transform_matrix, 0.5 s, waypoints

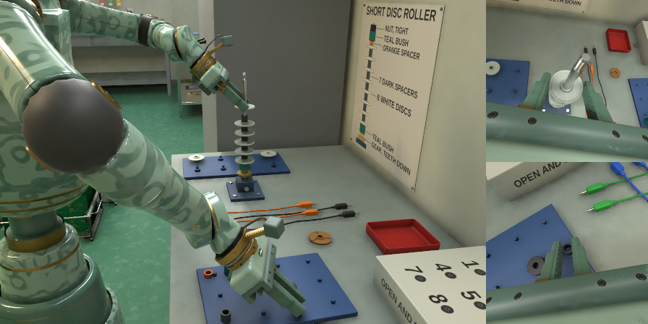R 456 -442 34, 65 -30 -69, -42 -91 0, 16. L 516 45 248, 68 -23 -69, -32 -95 0, 50. Base. Camera 211 -945 501, 27 89 -37, 96 -29 0
right matrix: 0.632 -0.418 0.653 0.456 -0.287 -0.908 -0.304 -0.442 0.720 0.004 -0.694 0.034; gripper: 0.016
left matrix: 0.657 -0.318 0.683 0.516 -0.217 -0.948 -0.233 0.045 0.722 0.005 -0.692 0.248; gripper: 0.050
base: 0.000 0.000 0.000

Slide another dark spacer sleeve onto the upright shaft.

right matrix: 0.635 -0.410 0.655 0.457 -0.282 -0.912 -0.298 -0.436 0.719 0.004 -0.695 0.056; gripper: 0.011
left matrix: 0.657 -0.319 0.683 0.516 -0.217 -0.948 -0.234 0.045 0.722 0.005 -0.692 0.234; gripper: 0.063
